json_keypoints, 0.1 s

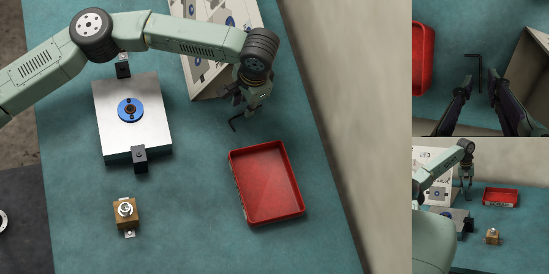R 862 -16 49, -2 5 -100, -28 96 5, 27. Base. Camera 552 -738 1443, 13 42 -90, 98 -21 4
{"arm": {"points": [863.4, -22.0, 169.3, 868.0, -38.3, 48.3, 855.1, 6.3, 50.7]}, "base": [0.0, 0.0, 0.000]}

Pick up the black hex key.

{"arm": {"points": [861.9, -14.9, 150.8, 866.4, -32.2, 30.6, 855.9, 4.2, 30.9]}}
